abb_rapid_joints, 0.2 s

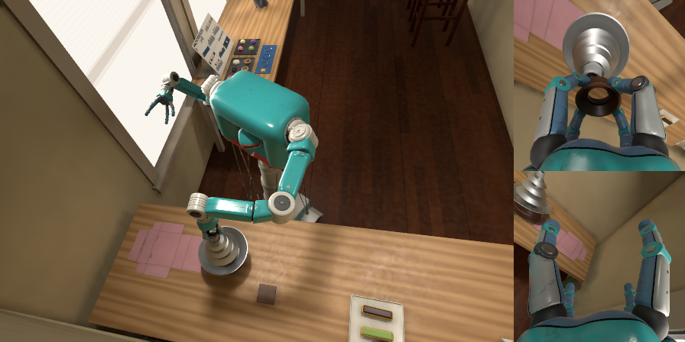R joints -19 33 66 140 -71 75 -112, 272 -424 446, 85 50 -17, 51 -86 -2, 126, tips 0 -73 123, 72 0 123, 0 72 123, -72 0 123. L joints 80 43 -60 84 -93 99 -106, 518 174 332, 1 0 -100, -95 -30 -1, 37, tips 0 24 122, 26 0 122, 0 -27 122, -25 0 122. Torso joints 588. Base. Camera 662 759 1456, -34 -46 -82, -65 74 -15
T_ROB_R: MoveAbsJ [-18.9,32.9,65.8,140.2,-71.4,75.2,-111.7], vmax, fine, tool0;
T_ROB_R: g_MoveTo 126.1;
T_ROB_R: Set_thumb [0.0,-72.6,123.2];
T_ROB_R: Set_index [72.4,0.0,123.3];
T_ROB_R: Set_middle [0.0,72.4,123.3];
T_ROB_R: Set_ring [-72.4,0.0,123.3];
T_ROB_L: MoveAbsJ [79.7,42.6,-59.9,83.7,-93.4,99.2,-106.5], vmax, fine, tool0;
T_ROB_L: g_MoveTo 37.3;
T_ROB_L: Set_thumb [0.0,23.8,121.9];
T_ROB_L: Set_index [25.6,0.0,122.1];
T_ROB_L: Set_middle [0.0,-26.8,122.4];
T_ROB_L: Set_ring [-25.2,0.0,122.3];
Set_torso [588.1];
Set_base [0.0,0.0,0.0];

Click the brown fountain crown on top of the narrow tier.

T_ROB_R: MoveAbsJ [-18.9,32.8,65.9,140.2,-71.3,75.3,-111.8], vmax, fine, tool0;
T_ROB_L: MoveAbsJ [81.0,39.8,-60.7,77.6,-93.5,99.5,-109.9], vmax, fine, tool0;
T_ROB_L: g_MoveTo 22.4;
T_ROB_L: Set_thumb [0.0,-4.2,104.9];
T_ROB_L: Set_index [-14.4,-2.0,94.1];
T_ROB_L: Set_middle [0.0,14.5,93.1];
T_ROB_L: Set_ring [14.8,-2.0,93.3];
Set_base [0.0,0.1,0.0];
